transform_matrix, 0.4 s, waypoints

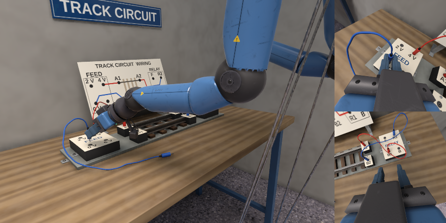R 453 -268 209, 64 -9 -77, -13 -99 0, 38. L 578 354 97, 72 41 -56, 49 -87 0, 12. Base. Camera -102 608 342, 72 -65 -26, -68 -74 -4
right matrix: 0.758 -0.134 0.638 0.453 -0.103 -0.991 -0.086 -0.268 0.644 -0.001 -0.765 0.209; gripper: 0.038
left matrix: 0.485 0.492 0.723 0.578 0.274 -0.871 0.409 0.354 0.831 0.000 -0.557 0.097; gripper: 0.012
base: 0.000 0.000 0.000

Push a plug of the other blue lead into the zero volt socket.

left matrix: 0.484 0.496 0.721 0.578 0.280 -0.868 0.410 0.354 0.829 0.003 -0.559 0.094; gripper: 0.000
